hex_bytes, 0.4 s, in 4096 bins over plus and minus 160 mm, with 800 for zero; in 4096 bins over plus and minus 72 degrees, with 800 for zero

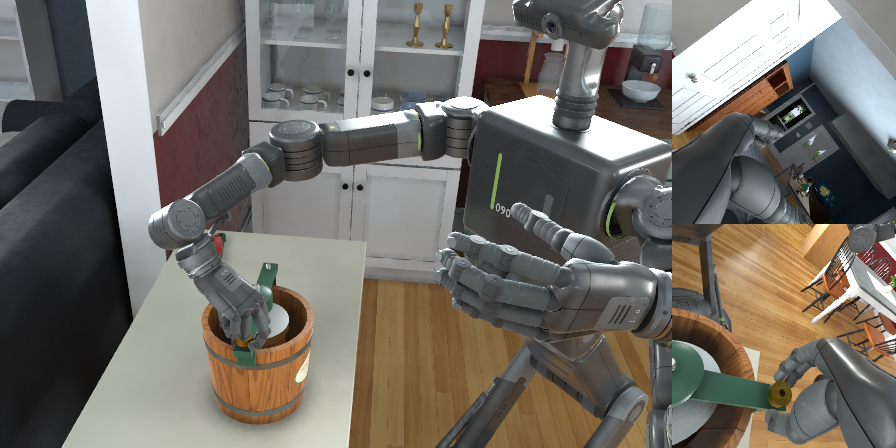R -132 723 865, 0 100 0, 91 0 -42, 33, tips 15 22 124, 24 70 126, 6 71 126, -10 41 66, -21 39 59. L 147 285 490, -73 -16 66, 65 11 75, 96, tips 15 12 123, 21 -106 124, 4 -106 125, -13 -107 122, -28 -104 102. Base. Camera 964, 2 50 87, 100 -4 0

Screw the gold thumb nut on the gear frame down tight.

7FE8097F47FF80481EE648018307FC7FD7DB7F88007D88018008008008008008007FE7FC7FC800800800000800800800800800800800800800800800800800800800800800800
